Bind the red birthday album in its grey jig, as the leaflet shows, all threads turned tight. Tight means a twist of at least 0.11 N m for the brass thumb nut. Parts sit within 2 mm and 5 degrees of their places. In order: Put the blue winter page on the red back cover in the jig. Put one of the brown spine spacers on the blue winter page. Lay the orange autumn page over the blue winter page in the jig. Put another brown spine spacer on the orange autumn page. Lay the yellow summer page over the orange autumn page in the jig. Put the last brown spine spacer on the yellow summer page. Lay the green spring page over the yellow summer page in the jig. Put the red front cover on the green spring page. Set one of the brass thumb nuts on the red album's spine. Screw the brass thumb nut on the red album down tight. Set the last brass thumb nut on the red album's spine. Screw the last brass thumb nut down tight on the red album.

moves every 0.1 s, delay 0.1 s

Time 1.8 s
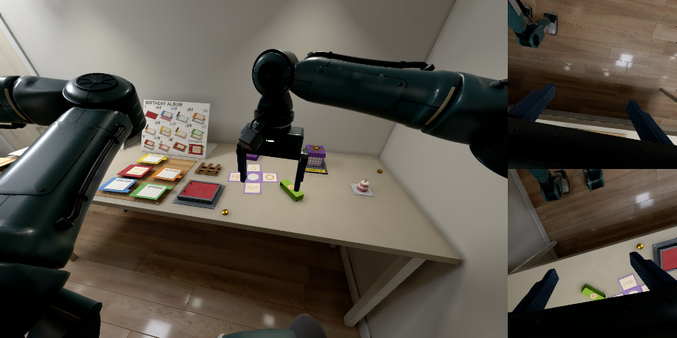C534 R509559326499600500404499526110e574515290 L371565299500600499403500526110e441517323 E515534

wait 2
B501502500
B501504500
B502507500
B502509501
B503510501
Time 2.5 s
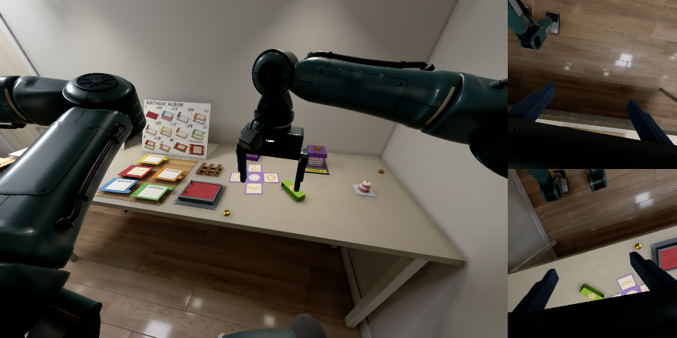C534 R509559326499600500404499526110e574515290 L371565299500600499403500526110e442517323 E515534

B503512501
B504514501
B505516501
B505518501
B505520501
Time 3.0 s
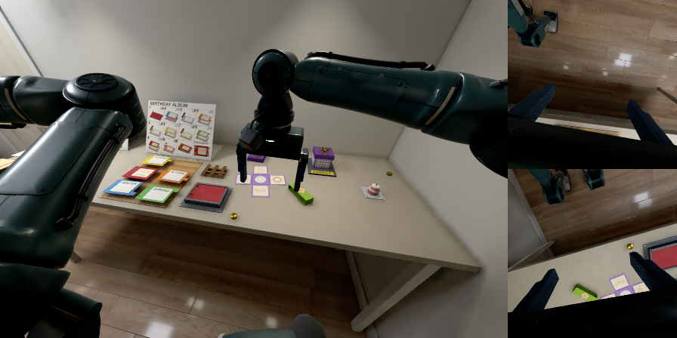C534 R509559326499600500404499526110e574515290 L371565299500600499403500526110e441517323 E515534

B506521501
B507523501
B507525501
B507527501
B508528502
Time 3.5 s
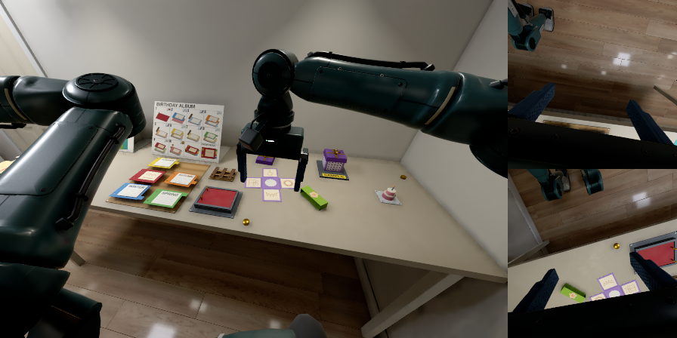C534 R509559326499600500404499526110e575515289 L371565299500600499403500526110e443517323 E515534

B508529502
B508530502
B509532501
B510534502
B510535502
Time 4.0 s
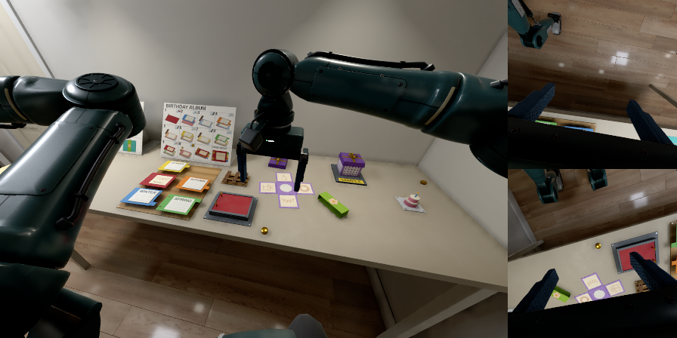C534 R509559326499600500404499526110e574515290 L371565299500600499403500526110e441517323 E515534

B510535502
B510536502
B510537502
B510538502
B511538502
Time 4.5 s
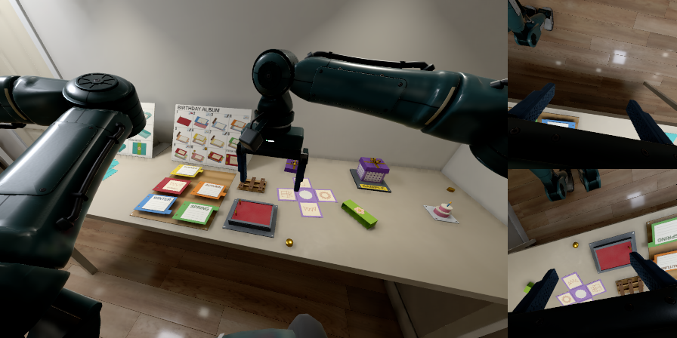C534 R509559326499600500404499526110e574515290 L371565299500600499403500526110e441517323 E515534

B511539502
B511539502
B511540502
B511540502
B511540502
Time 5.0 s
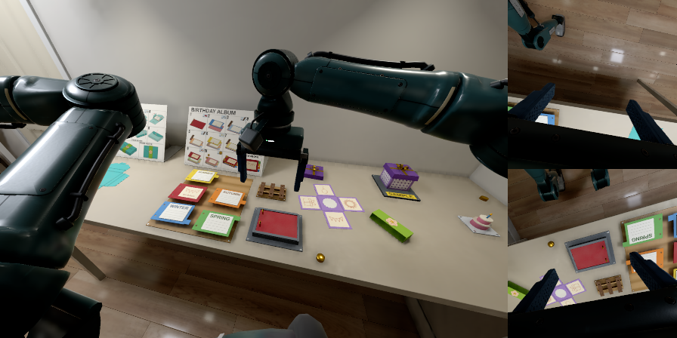C534 R509559326499600500404499526110e574515290 L371565299500600499403500526110e441517323 E515534

B511540502
B511540502
B511539503
B511539503
B511539502
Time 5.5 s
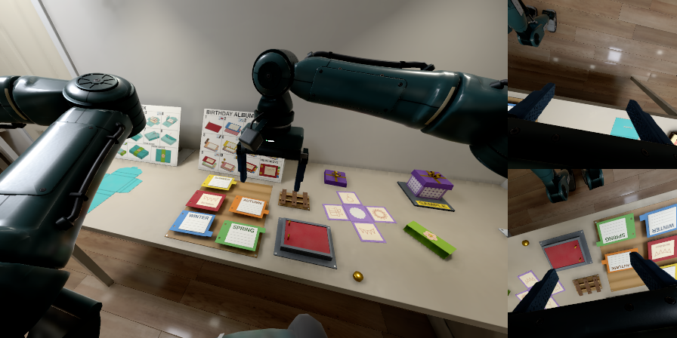C534 R509559326499600500404499526110e574515290 L371565299500600499403500526110e441517323 E515534

B511539502
B510538502
B510537502
B510536502
B510535502
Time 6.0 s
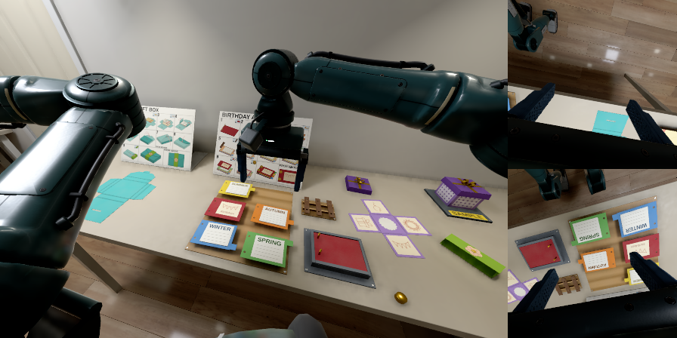C534 R509559326499600500404499526110e576515289 L371565299500600499403500526110e443517322 E515534

B510534502
B509534502
B509532502
B509531501
B508530501
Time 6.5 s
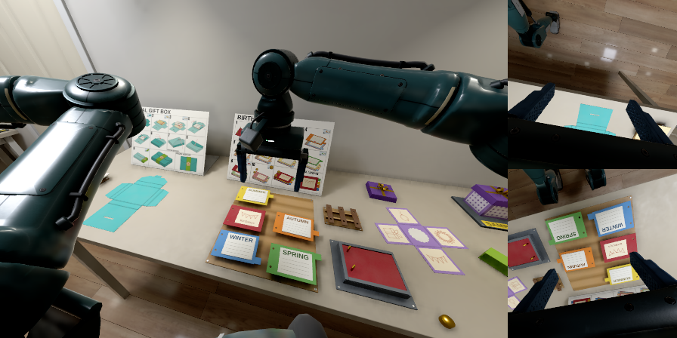C534 R509559326499600500404499526110e574515290 L371565299500600499403500526110e441517323 E515534

B507528502
B507526502
B507525501
B507524501
B506522501
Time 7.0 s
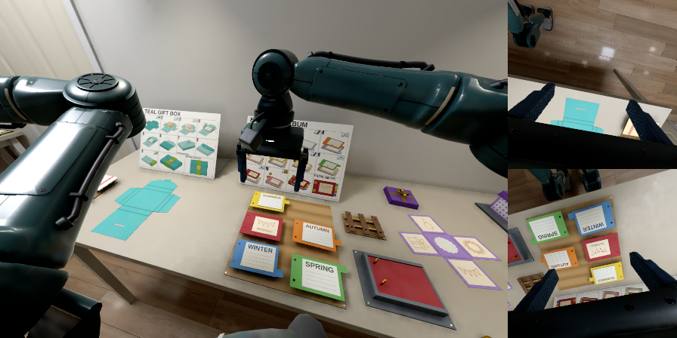C534 R509559326499600500404499526110e575515289 L371565299500600499403500526110e442517322 E515534

B506520501
B505518501
B505516501
B504514501
B503512501
